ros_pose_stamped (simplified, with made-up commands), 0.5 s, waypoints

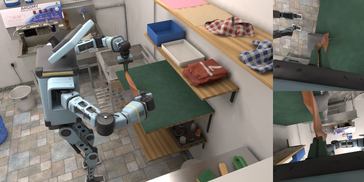R 479 -224 1091, 1 93 -37, -100 -1 -5, 3. L 465 84 1102, -3 0 -100, 100 -1 -3, 5. Base. Camera 157 -1357 2092, 20 75 -64, 95 -30 -5
right_pose: {position: {x: 0.4791, y: -0.2239, z: 1.0907}, orientation: {x: -0.599, y: 0.573, z: 0.384, w: 0.407}}
right_gripper: {position: 0.0028}
left_pose: {position: {x: 0.4646, y: 0.0841, z: 1.1018}, orientation: {x: -0.710, y: -0.704, z: 0.011, w: 0.010}}
left_gripper: {position: 0.0052}
base: {forward: 0.0000, left: 0.0000, turn_left: 0.000}

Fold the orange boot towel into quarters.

right_pose: {position: {x: 0.4527, y: -0.2231, z: 1.0678}, orientation: {x: -0.608, y: 0.563, z: 0.375, w: 0.416}}
right_gripper: {position: 0.0000}
left_pose: {position: {x: 0.4409, y: 0.0844, z: 1.0842}, orientation: {x: -0.709, y: -0.705, z: 0.021, w: 0.019}}
left_gripper: {position: 0.0063}
base: {forward: -0.0002, left: 0.0000, turn_left: 0.000}
